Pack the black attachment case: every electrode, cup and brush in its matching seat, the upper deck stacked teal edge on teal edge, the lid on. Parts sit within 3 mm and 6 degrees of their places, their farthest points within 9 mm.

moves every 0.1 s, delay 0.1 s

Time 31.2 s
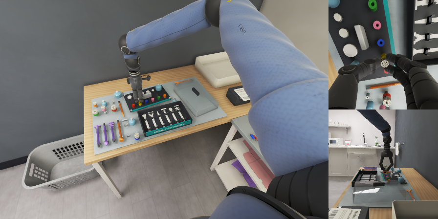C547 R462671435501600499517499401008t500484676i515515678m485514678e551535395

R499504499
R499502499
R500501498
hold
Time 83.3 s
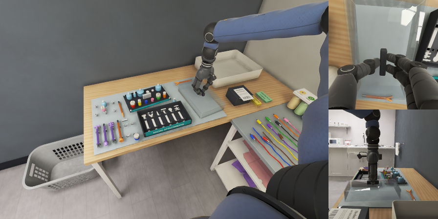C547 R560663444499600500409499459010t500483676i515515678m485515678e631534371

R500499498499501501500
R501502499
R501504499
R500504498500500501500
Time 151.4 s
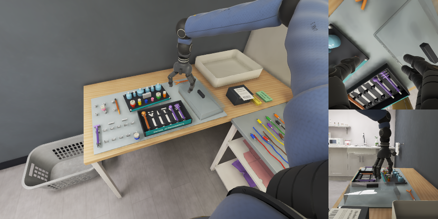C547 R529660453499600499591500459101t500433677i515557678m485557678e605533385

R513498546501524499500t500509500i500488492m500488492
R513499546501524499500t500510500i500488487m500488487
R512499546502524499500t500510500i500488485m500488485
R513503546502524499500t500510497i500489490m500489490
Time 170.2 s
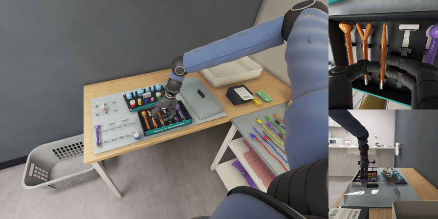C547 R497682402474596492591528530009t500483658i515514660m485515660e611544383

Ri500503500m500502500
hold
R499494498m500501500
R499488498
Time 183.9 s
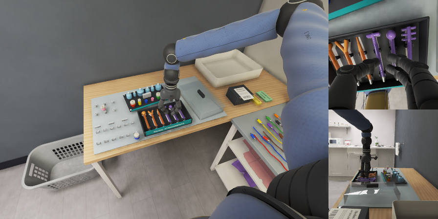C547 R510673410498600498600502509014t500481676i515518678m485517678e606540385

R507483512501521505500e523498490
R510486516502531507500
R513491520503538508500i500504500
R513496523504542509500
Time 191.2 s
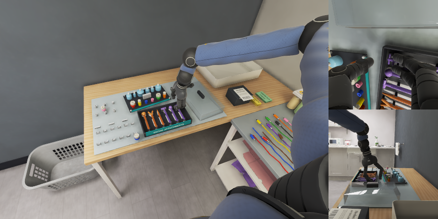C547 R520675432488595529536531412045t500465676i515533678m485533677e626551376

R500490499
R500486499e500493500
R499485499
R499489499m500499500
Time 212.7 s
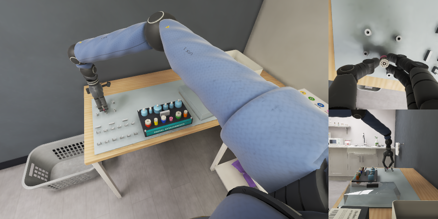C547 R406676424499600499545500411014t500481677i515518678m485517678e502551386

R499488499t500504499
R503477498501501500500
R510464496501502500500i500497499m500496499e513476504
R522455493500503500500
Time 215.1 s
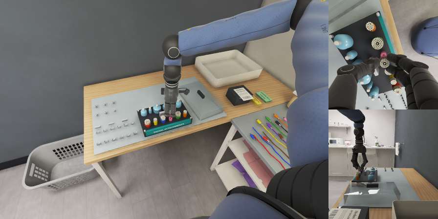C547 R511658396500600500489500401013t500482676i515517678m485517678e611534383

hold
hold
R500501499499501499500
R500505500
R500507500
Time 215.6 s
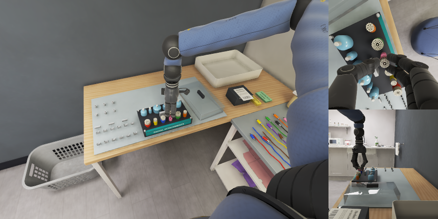C547 R511658396500600500489500401013t500482676i515517678m485517678e611534383

R500507499
R500507498
R499507498
R499505499
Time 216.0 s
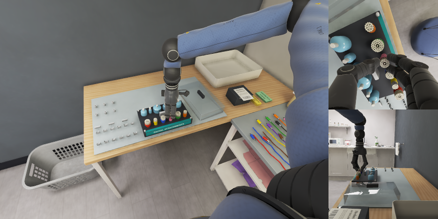C547 R511662396501600499489499401013t500482676i515517678m485517678e610536383

R499504499
R500502499
hold
R499499499
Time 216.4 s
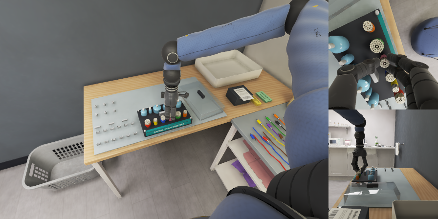C547 R511664396501600499489499401013t500482676i515518678m485517678e609538384

hold
hold
hold
Rt500502499i500498499m500498499
Rt500499500i500499500m500499500
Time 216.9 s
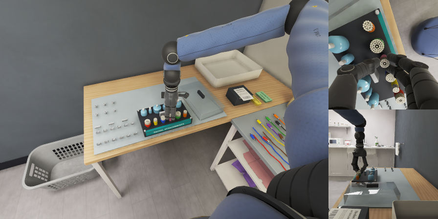C547 R511665396501600499489499401013t500482676i515518678m485517678e609538384

Rt500499500i500502500m500502500
Rt500498500i500503500m500503500
Rt500498500i500504500m500503500
hold
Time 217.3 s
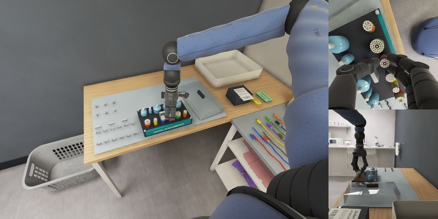C547 R511665396501600499489499401017t500480677i515519678m485519678e609538384

Ri500501500m500502500
Rt500499500
R500495499
R500489499
R500482499e505491497
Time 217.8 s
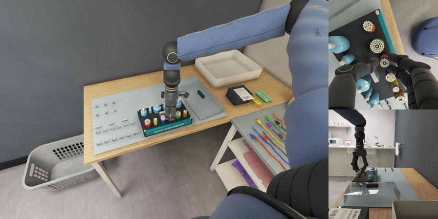C547 R511664396501600499489499401021t500478677i515521678m485521678e610538384

R500476499e506486496
R505478503500503500500
R512487511500508500500
R523495521500513500500
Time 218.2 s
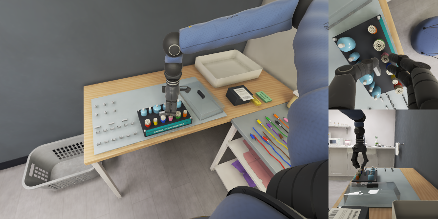C547 R513656398500600499486499401021t500478677i515521678m485521678e612533382

R532498530500519500500
R539499537500524500500e526507487
R543499539500526500500e526505486
R544498541501526499500e524505487
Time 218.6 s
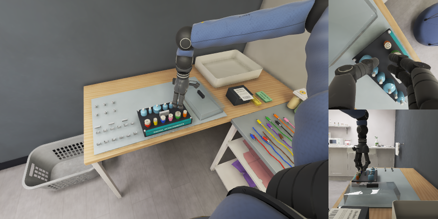C547 R524655409500600498462498407021t500478677i515521678m485521678e621534377

R545498541501527499500e521506488
R544498542501527499500e517505490
R544498542501527499500
R541500539501525499500
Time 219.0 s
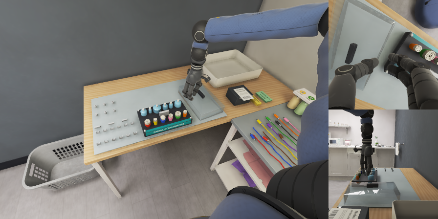C547 R545655429499600498426498432021t500478677i515521678m485521678e630536372

R537504534501522499500
R529508527502518499500
R519511518502512499500
R510508509501506499500e498504502
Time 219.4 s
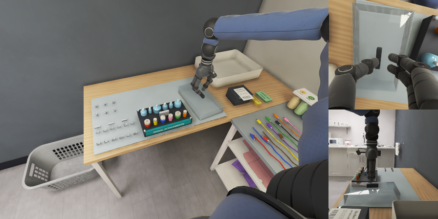C547 R559658443499600499410499457021t500478677i515521678m485521678e633539370

R503503502e496501503
R499499499
R499499498501500500500
hold
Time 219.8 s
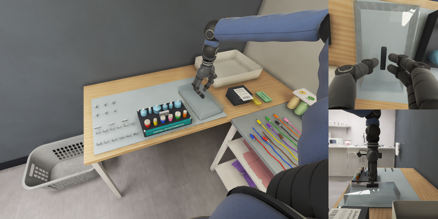C547 R561660444500600499408500460021t500478677i515521678m485521678e633540370

R499500499t500498500i500502500m500502500
R498504499
R498508499t500498500
R499509498
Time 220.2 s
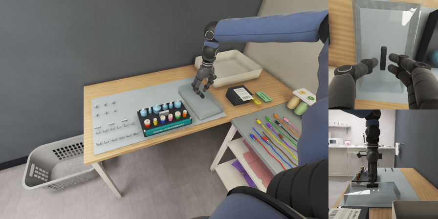C547 R561662444500600500408500460024t500476677i515523678m485523678e633541370

R500508498
R500507499
R499505499
R499503499
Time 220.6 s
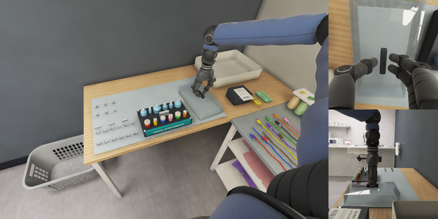C547 R561666444500600500408500460025t500476677i515523678m485523678e633543371

hold
R500499499
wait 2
Rt500505500i500495500m500494500
hold
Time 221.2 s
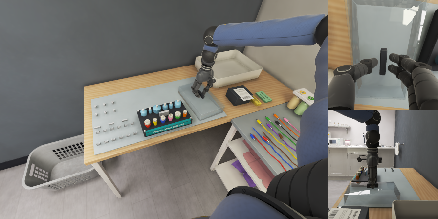C547 R561667444500600500408500460025t500476677i515523678m485523678e632543371

Rt500505500i500495500
Rt500505500i500495500m500494500
Rt500505500i500495500m500494500
Rt500501500i500495500m500499500
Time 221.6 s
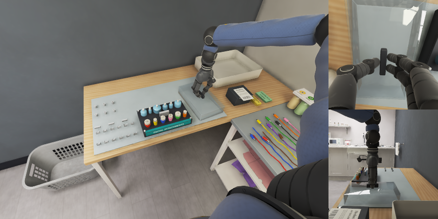C547 R561667444500600500408500460014t500481677i515518678m485517679e632543371

Rt500505498i500497499m500495498
Rt500514494i500491496m500489495
Rt500522490i500485493m500483493
Rt500523489i500483492m500481492
R499494498t500523489i500483493m500481492
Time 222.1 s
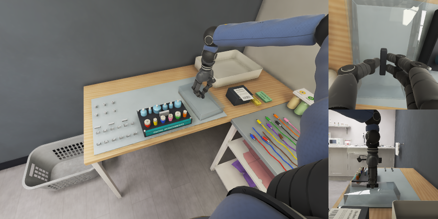C547 R561667444500600500408500460011t500483677i515516678m485516678e633543371

R499488498
R499480499
R499472499
R497467497500499500500e501488498
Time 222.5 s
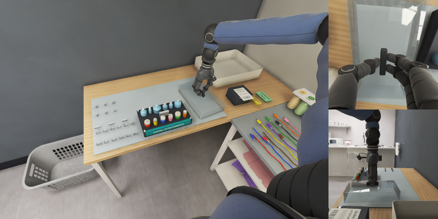C547 R561664444500600500408500460010t500483676i515515678m485515678e633542370

R493466495500496500500e499487499
R485467490500490500500e496487501
R476469483500483500500e493488503
R467468478500477500500e491486504
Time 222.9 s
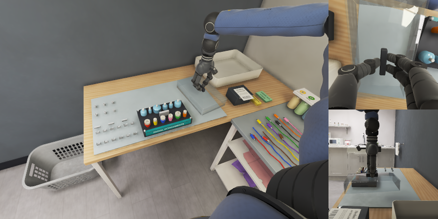C547 R558652442499600500411499454010t500483676i515516678m485515678e634537369

R462469475500474500500e487484506
R460471474500472500500e483478507
R460477473499472500500e479474508
R461484473499472500500e478480509
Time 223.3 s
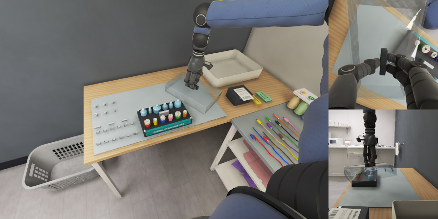C547 R542640431500600500437500422010t500483676i515516678m485515678e630529371

R461492473500472500500e479489510
R461496474500472500500e478493511
R461497474499473500500e478494511
R460496473499473500500e477494511
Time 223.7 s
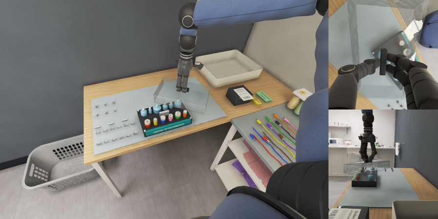C547 R526638421500600500473500404010t500483676i515516678m485515678e621522375

R461496473500472500500e475494511
R462497474500473501500e475494510
R463501475499474501500e473497511
R469504478499478500500e476499510
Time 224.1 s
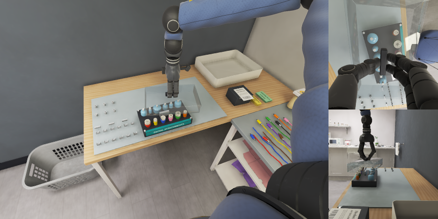C547 R510638410500600500512500401010t500483676i515516678m485515678e610519379

R478507484500484500500e482503508
R488506491500491501500e491504504
R495502496
hold
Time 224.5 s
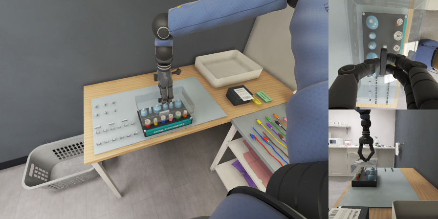C547 R502642405500600499533499406010t500483676i515515678m485515678e602518383

hold
Ri500482492
R499499499500500499500
R498504499499499499500
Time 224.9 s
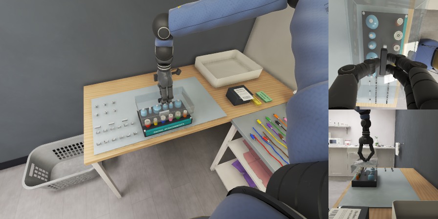C547 R502642405500600499532499405010t500483676i515515678m485515678e602519383

R498508500498499499500
R499511500
R500512499
R500512498
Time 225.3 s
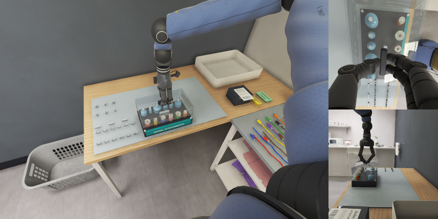C547 R502647405501600497533497406010t500483676i515515678m485515678e599521384

R500510498
R499509499
R500508499
R500506499
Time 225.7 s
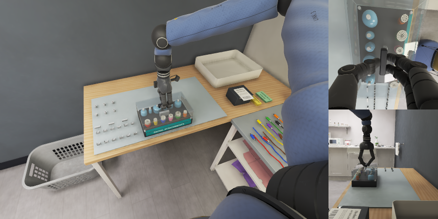C547 R502653405501600497533497406010t500483676i515515678m485515678e599524385

R500503499
R499500499
R499498498
hold
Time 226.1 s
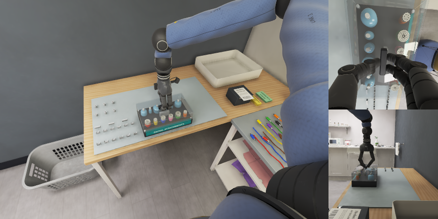C547 R502655405501600497533497406010t500483676i515515678m485515678e598526386

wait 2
R500499499t500512495i500491496m500490496
Rt500499500i500499500m500499500
Rt500498500i500501500m500501500
Rt500497500i500503500m500503500
Rt500497500i500504500m500504500
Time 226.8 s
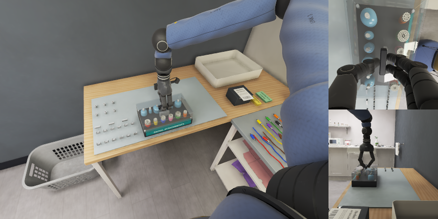C547 R502656405501600497533497406013t500481677i515517678m485516679e598527386

Rt500493500i500508500m500509500
Rt500485500i500515500m500515500
Rt500477500i500521500m500521500
Rt500472499i500521500m500521500
